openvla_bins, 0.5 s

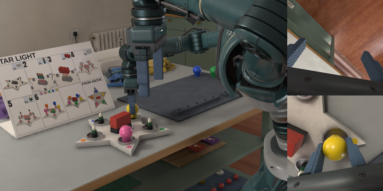R -40 50 1434, 4 97 24, 2 -24 97, 41. L 17 -28 811, 5 95 32, -26 32 -91, 110. Base. Camera 562, -5 -95 -32

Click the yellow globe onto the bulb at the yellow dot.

129 142 132 141 128 127 73 128 128 128 128 128 128 255 128 128 128
